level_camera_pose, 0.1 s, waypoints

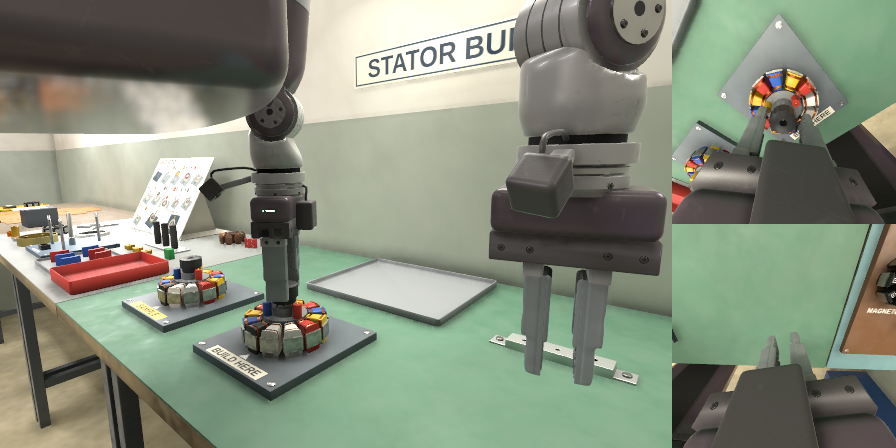R 158 147 269, 0 100 1, 87 0 -49, 19. L -75 170 516, 0 100 0, -14 0 -99, 48. Base. Camera 259, 0 17 99, 100 2 0
R540537317500600501587500451019 L481543379500600500486500401048 B500500500

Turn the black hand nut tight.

R540537317500600501587500451020 L481543379499600500537501407048 B500501500
